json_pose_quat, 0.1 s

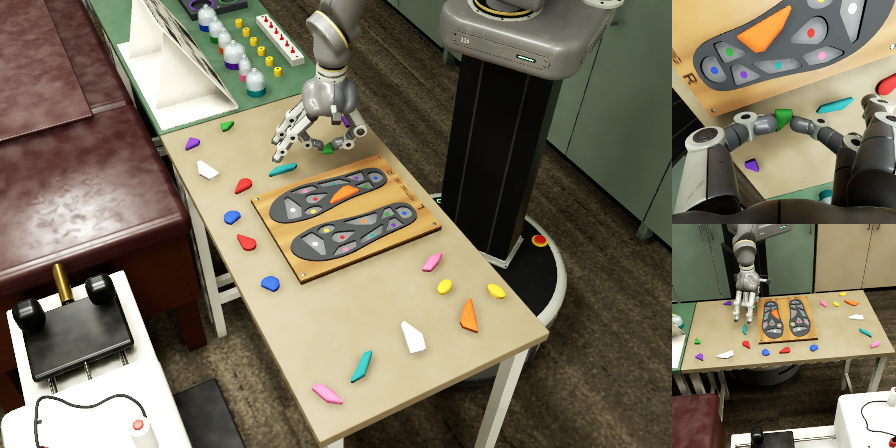R 362 -235 61, 6 -3 -100, 60 -80 6, 15, tips 0 -21 158, 30 106 170, 0 18 160, -30 106 171. Base. Camera 1303 375 986, -59 -37 -72, -52 85 -1
{"arm": {"position": [0.362, -0.235, 0.061], "rotation": [0.026, 0.948, 0.316, 0.025], "gripper": 0.015, "thumb": [0.000, -0.021, 0.158], "index": [0.030, 0.106, 0.170], "middle": [0.000, 0.018, 0.160], "ring": [-0.030, 0.106, 0.171]}, "base": [0.000, 0.000, 0.000]}

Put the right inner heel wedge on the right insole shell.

{"arm": {"position": [0.364, -0.214, 0.061], "rotation": [0.014, 0.870, 0.491, 0.036], "gripper": 0.001, "thumb": [0.000, -0.018, 0.157], "middle": [0.000, 0.014, 0.159]}}
